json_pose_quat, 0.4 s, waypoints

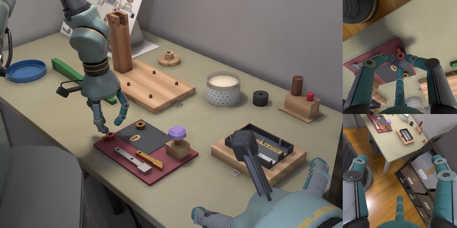R 429 -105 1062, 19 74 -65, 95 -30 -6, 142, tips 0 -82 147, 71 41 147, -71 41 147. L 228 533 796, 6 0 -100, -65 76 -3, 29, tips 0 22 146, 20 -11 146, -20 -11 146. Base. Camera 285 -449 1448, 9 83 -55, 99 -13 -4
{"right": {"position": [0.429, -0.105, 1.062], "rotation": [0.269, -0.740, -0.525, -0.323], "gripper": 0.142, "thumb": [0.000, -0.082, 0.147], "index": [0.071, 0.041, 0.147], "middle": [-0.071, 0.041, 0.147]}, "left": {"position": [0.228, 0.533, 0.796], "rotation": [0.027, -0.345, 0.938, -0.007], "gripper": 0.029, "thumb": [0.000, 0.022, 0.146], "index": [0.020, -0.011, 0.146], "middle": [-0.020, -0.011, 0.146]}, "base": [0.000, 0.000, 0.000]}

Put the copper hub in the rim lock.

{"right": {"rotation": [0.269, -0.739, -0.526, -0.324]}, "left": {"position": [0.230, 0.535, 0.762], "rotation": [0.025, -0.341, 0.940, -0.007], "thumb": [0.000, 0.022, 0.147], "index": [0.020, -0.012, 0.147], "middle": [-0.020, -0.012, 0.147]}}
